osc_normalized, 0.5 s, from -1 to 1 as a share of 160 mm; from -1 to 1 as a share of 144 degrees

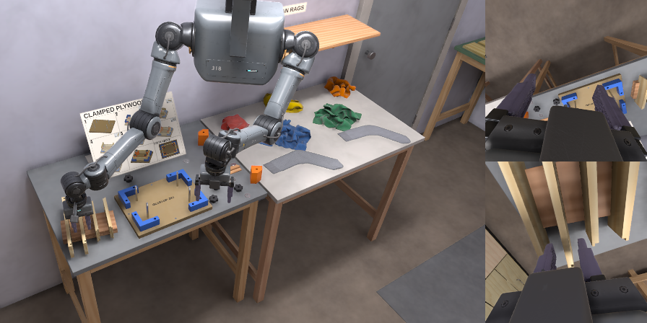R 500 -526 97, 0 0 -100, -35 94 0, 38. L 532 -54 318, 1 0 -100, 0 -100 0, 94. Base. Camera 1651 -55 1420, -76 6 -64, 0 100 8

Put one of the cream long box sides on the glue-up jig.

[-0.007, -0.009, -0.108, 0.000, 0.000, 0.003, 0.33, 0.000, 0.000, 0.000, 0.000, 0.000, 0.000, -1.00, 0.000, 0.000, 0.000]
